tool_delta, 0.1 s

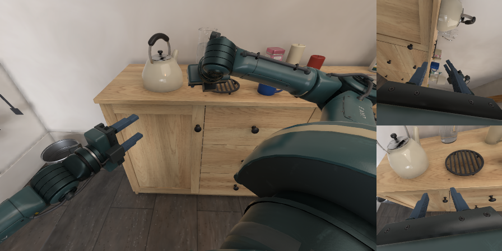R 46 222 518, -8 60 79, 99 -3 13, 53. L -151 289 360, 53 1 85, 0 -100 1, 56. Camera 1153, 0 61 79, 100 0 0

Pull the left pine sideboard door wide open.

R493503500497496504500 L500501500
